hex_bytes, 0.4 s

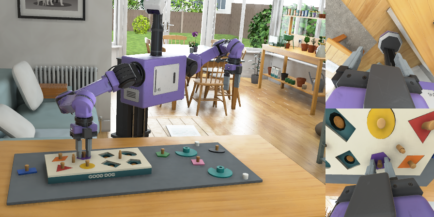R -281 599 1466, 0 100 0, -85 -1 -52, 27. L 389 430 2091, 0 100 0, -66 0 -75, 94. Base. Camera 658, 1 26 96, 100 -5 0

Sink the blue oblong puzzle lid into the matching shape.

7E78B3669800800800B5B800800800800800800000800800800
